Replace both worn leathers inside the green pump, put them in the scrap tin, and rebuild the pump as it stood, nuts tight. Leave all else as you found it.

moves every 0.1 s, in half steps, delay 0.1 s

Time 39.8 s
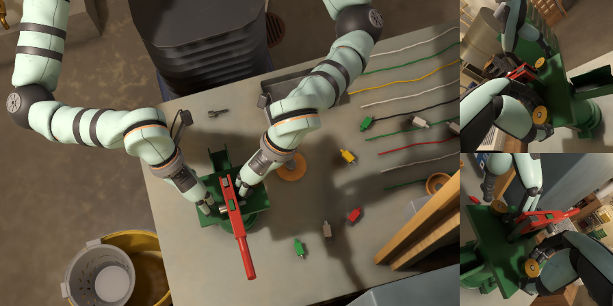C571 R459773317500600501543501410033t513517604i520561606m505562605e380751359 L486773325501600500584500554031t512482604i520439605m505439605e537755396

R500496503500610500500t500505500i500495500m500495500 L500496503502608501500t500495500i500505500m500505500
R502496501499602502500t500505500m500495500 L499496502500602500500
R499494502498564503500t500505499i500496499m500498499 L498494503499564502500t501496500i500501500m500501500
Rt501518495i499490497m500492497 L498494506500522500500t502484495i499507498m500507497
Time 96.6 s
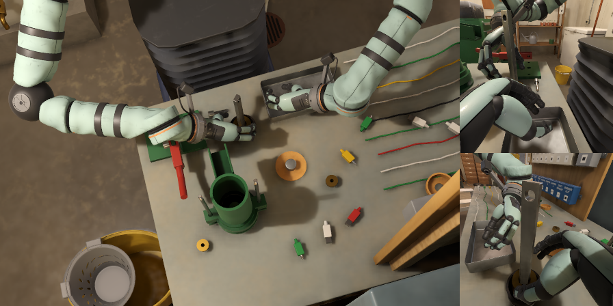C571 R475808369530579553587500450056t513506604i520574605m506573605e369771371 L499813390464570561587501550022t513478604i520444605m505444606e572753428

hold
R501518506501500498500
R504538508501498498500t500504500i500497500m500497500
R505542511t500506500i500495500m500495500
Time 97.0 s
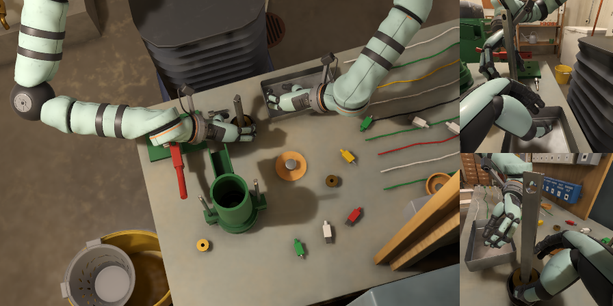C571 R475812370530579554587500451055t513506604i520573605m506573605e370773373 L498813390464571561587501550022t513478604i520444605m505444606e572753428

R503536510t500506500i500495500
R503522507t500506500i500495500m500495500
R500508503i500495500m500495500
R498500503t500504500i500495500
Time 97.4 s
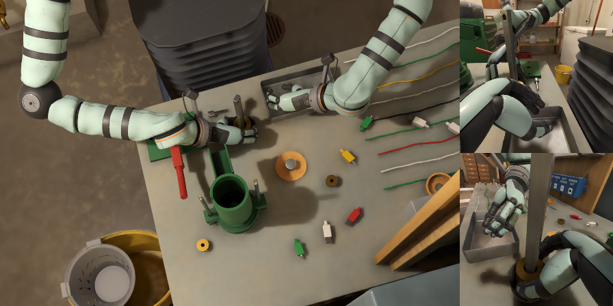C571 R476818371530579554587500451042t513512604i520567605m506567605e371776375 L498813390464571561587501550022t513478604i520444605m505444606e572753428

Rt500499500i500495500m499496500
Ri500495500m499496500
Rt500504500i500499500m500499500
Rt501514498i500496499m500496499
Rt501524495i499493498m500493498
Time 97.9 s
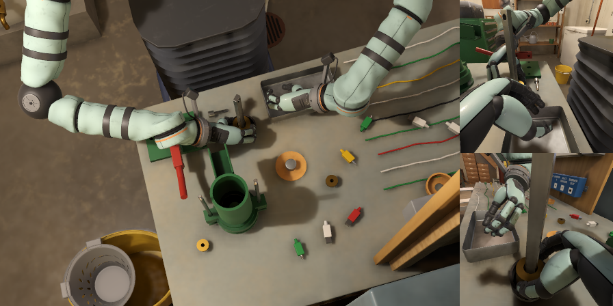C571 R476818371530579554587500451039t513512604i520563605m505563605e371776375 L499813390464571561587501550022t513478604i520444605m505444606e572753428

Rt501524494i499490498m500491497
Rt501523494i499488498m499489497
Rm499488497
Lt500503501i500495501m500503498
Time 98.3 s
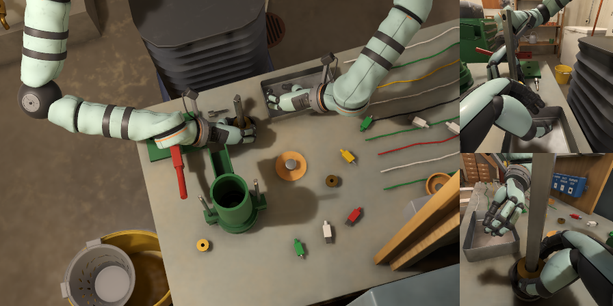C571 R476818371530579554587500451035t513516604i520563605m505564605e371776375 L498813390464571561587501550022t513478604i520444605m505444606e572753428

Lt500513502i498485502m499514488
Lt500525501i496474501m499518474
Lt500529498i495473498m500516464
Lt500522497i494481497m501507469
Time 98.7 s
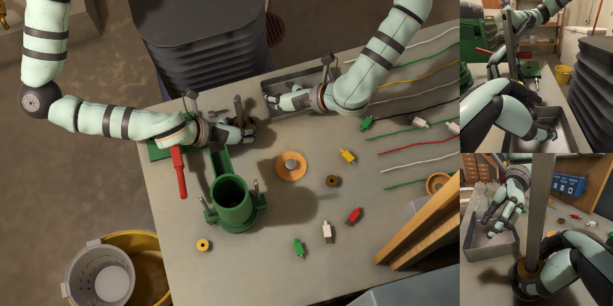C571 R476818371530579554587500451035t512516604i520563605m505563605e371776375 L498813390464571561587501550050t513502605i516416606m504463575e572753428

Lm501503484
Lm501501494
Lm500500497
hold
hold
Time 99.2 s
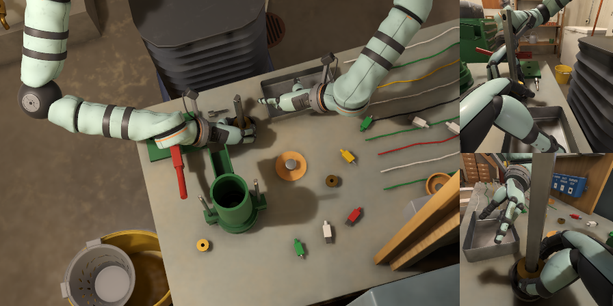C571 R476818371530579554587500451035t512516604i520563605m505563605e371776375 L498813390464571561587501550060t513510603i513411604m505464563e572753428

R499474502 Lt500498500i500504501
R499448502 Lt500497501i500507502
R499428502 Lt500497501i500503501
R499416502 L499496502
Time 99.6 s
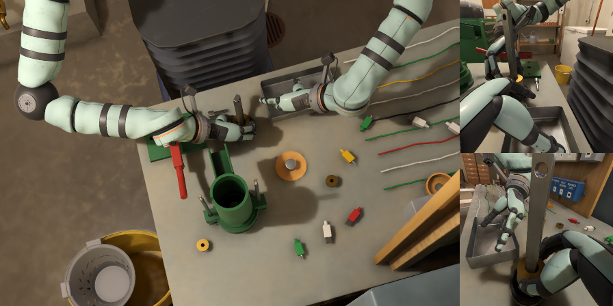C571 R476807371530579553587500451035t512516604i520563605m505564605e370772372 L498813390464571561587501550056t513508604i513416605m505463563e572753428

R499410502t504523495m500488497 L497492498500498500500
R500410503 L492490490500496500500
R499412502 L497490473500494500500
R499412502e501458478 L501492454500488500500
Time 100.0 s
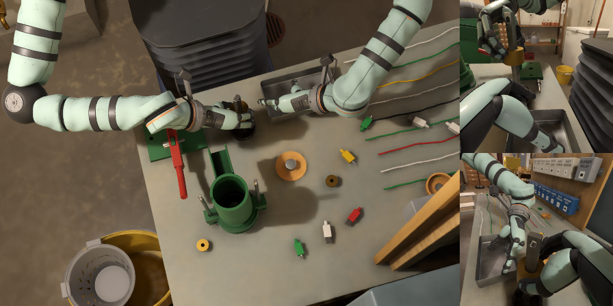C571 R476788371530579553587500451035t513516605i520563605m505563605e369761366 L498812385462570560585500553055t513507604i513415605m505463563e571753426

R499410502 L495494428498482499500e476524476
R498414503 L483496412498478499500e465538470
R494418501 L465494421498476499500e464528465
R487428498 L447492443498478499500e470514466
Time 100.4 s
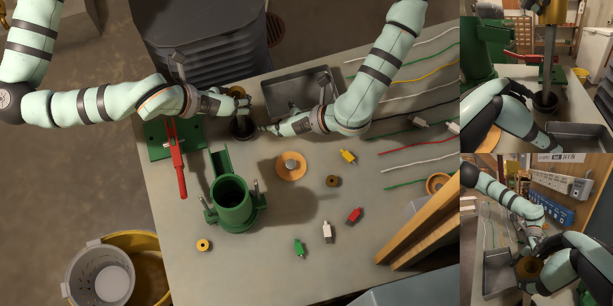C571 R476770370530579553587500451035t513516605i520563605m505563605e369751362 L493811368453571553575500566055t513507604i513415605m505463563e565758420

R461448492 L437490475498484499500
R434472486 L433494504498488499500
R407494479 L446506521
R390510472 L465514522
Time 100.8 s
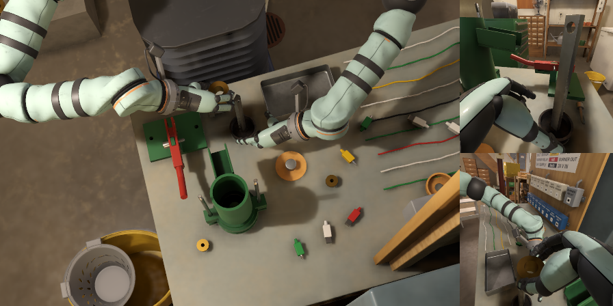C571 R463766367531579553587500451035t513516605i520563605m505563605e357745366 L481811367450571550571500571055t513507604i513415605m505463563e562760417

R389518471 L482510515
R396518474500500500500
R419514480 L500498503
R446508486t501523493i498488497
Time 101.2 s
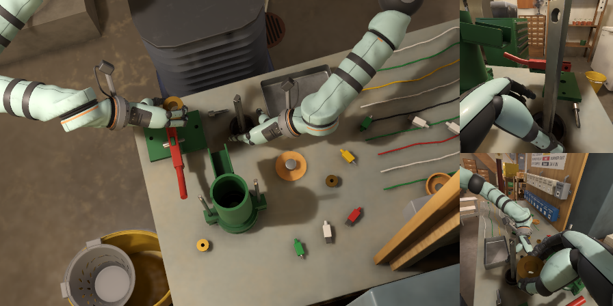C571 R440770361531579553587499450035t513516605i520563605m505563605e340743379 L479813369450571550570500571055t513507604i513415605m505463563e561761417

R473502493
hold
R499498502
hold
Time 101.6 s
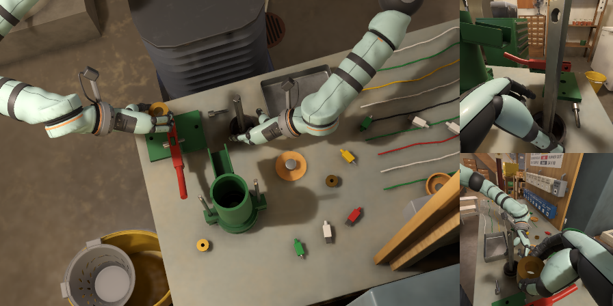C571 R437770360531579553587500451035t512516604i519562605m505563605e338742381 L479813369450571550570500571055t513507604i513415605m505463563e561761417

L499500504
L495516507
L494532508t500497500i500504500
L493538510t500495500i500506500
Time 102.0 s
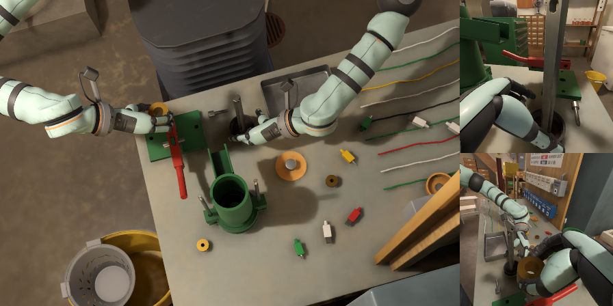C571 R437770360531579553587500451035t512516604i519562605m505563605e338742381 L478817370450571550571500571054t513506605i513416605m505463563e560764418

L493532510i500506500
L495520507t500496500i500506500
Lt500496500i500506500
Lt500495500i500506500
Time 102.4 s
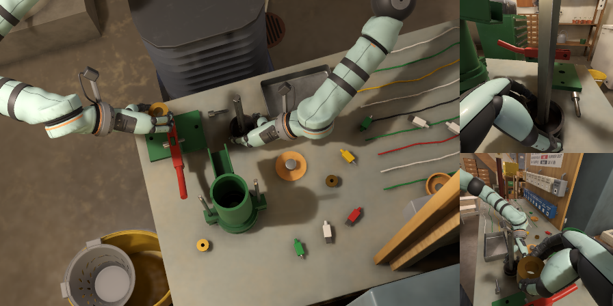C571 R437770360531579553587500451035t512516604i519562605m505563605e338742381 L477822371450571550570500571043t513500605i513425605m505463562e558767418

L500498503i500506500
Lt500496500i500506500
Li500505500
Lt500490501i500511500m500500498
Lt501484500i501517499m500500497
Lt501483500i501517499
Lt500483499i501518498m500500497
